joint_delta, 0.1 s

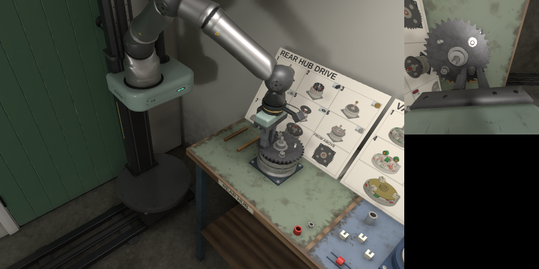R joints 10 46 31 84 -27 57 22, 627 107 910, 1 -1 -100, 11 -99 1, 23. Torso joints 510. Base. Camera 1063 -514 1559, -59 48 -65, 62 78 1

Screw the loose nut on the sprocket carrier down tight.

R534517558501449515243500
